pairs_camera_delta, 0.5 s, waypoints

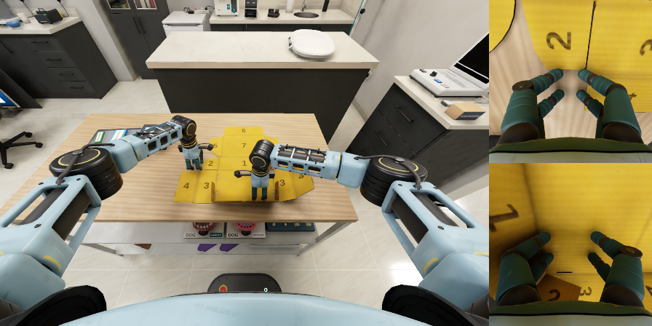R 54 108 681, 0 61 79, -2 -79 61, 56, tips 19 -36 131, 19 37 131, -19 36 131, -19 -36 131. L -217 7 762, -1 62 79, 3 79 -62, 20, tips 18 18 131, 19 -18 131, -19 -18 131, -19 18 131. Base. Head 0 52. Camera 621, 0 -62 -79

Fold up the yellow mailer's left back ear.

R: position x=+0 y=+9 z=+11 rotation rx=-0.1 ry=+0.0 rz=-0.1 grip=+1 thumb thumb_x=+1 thumb_y=+1 thumb_z=+0 index index_x=+0 index_y=+3 index_z=+0 middle middle_x=+0 middle_y=+1 middle_z=+1 ring ring_x=+0 ring_y=-4 ring_z=+1 | L: position x=+11 y=-15 z=-17 rotation rx=-0.2 ry=+0.6 rz=+0.2 grip=+1 thumb thumb_x=+0 thumb_y=-1 thumb_z=+0 index index_x=+0 index_y=+0 index_z=+0 middle middle_x=+0 middle_y=+0 middle_z=+0 ring ring_x=+0 ring_y=+0 ring_z=+0 | base forward=+0 left=+0 turn_left=+0.0
